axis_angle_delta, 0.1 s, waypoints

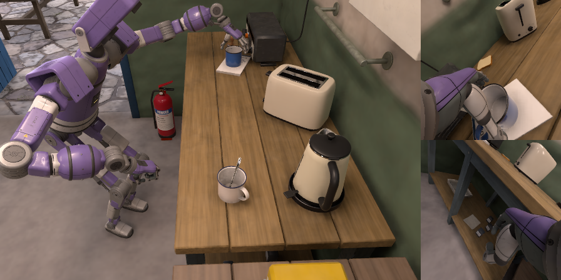R 390 -230 748, 1 0 -100, 64 77 1, 11, tips 18 28 107, 18 66 108, 7 43 74, -10 40 66. L 516 593 955, 0 0 -100, -100 8 0, 96, tips 15 21 118, 21 -115 118, 4 -115 120, -12 -115 117. Camera 905 -933 1691, -25 71 -66, 95 32 -2

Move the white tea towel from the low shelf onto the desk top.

right position: 0.0 0.0 0.0; gripper: 1.2; thumb: 0.0 0.0 0.0; index: 0.0 0.0 0.0; middle: 0.0 0.0 0.0; ring: 0.0 0.0 0.0
left position: -0.6 -0.6 2.2; rotation: -0.57 0.03 -0.82 0.8; gripper: 9.5; thumb: 0.0 0.0 0.0; index: 0.0 0.0 0.0; middle: 0.0 0.0 0.0; ring: 0.0 0.0 0.0
